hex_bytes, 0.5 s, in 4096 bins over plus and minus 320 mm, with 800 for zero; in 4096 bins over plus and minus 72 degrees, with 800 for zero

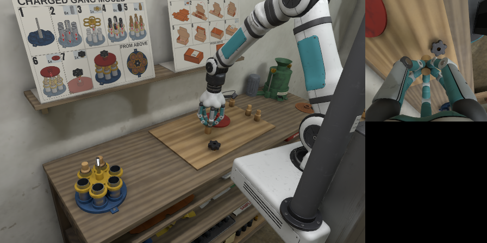R 156 598 998, 0 100 0, -61 1 -79, 16, tips 0 -16 146, 15 -5 146, 10 13 146, -9 13 145, -15 -5 146. Base. Camera 723, 4 52 86, 100 -7 0

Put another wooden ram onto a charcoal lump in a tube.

73CB51783800806827FE0800800800800800800800800800800800800800800800800800800
